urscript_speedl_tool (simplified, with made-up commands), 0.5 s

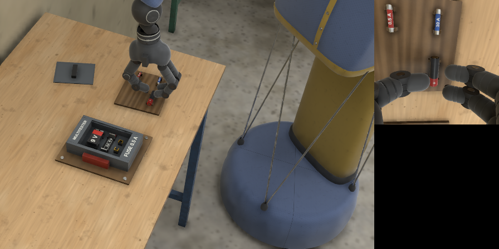R 29 1204 1241, 12 99 -8, 96 -14 -24, 17, tips 0 -20 159, 15 19 160, -15 19 160. Base. Camera 1243, 8 73 68, 99 -10 0

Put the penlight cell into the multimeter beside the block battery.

speedl(in_tool([0.000, -0.004, 0.034, -0.22, 0.10, 0.01]), a=5)
rq_move(227)
set_thumb([0.000, 0.000, 0.000])
set_index([0.000, 0.000, 0.000])
set_middle([0.000, 0.000, 0.000])
set_base([0.000, 0.000, 0.000])
